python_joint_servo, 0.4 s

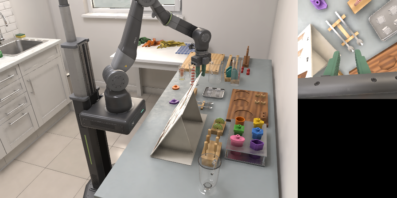R joints -41 32 88 0 59 75, 458 264 1052, 0 0 -100, 55 84 0, 31. Torso joints 532. Base. Camera 705 -1079 1685, -34 80 -50, 93 36 -6
arm.servo_j([-0.724, 0.563, 1.544, -0.003, 1.032, 1.304])
arm.gripper.move(0.031)
torso.move(0.532)
base.move(0.000, 0.000, 0.000)

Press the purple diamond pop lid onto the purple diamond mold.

arm.servo_j([-0.860, 0.534, 1.792, 0.002, 0.815, 1.412])
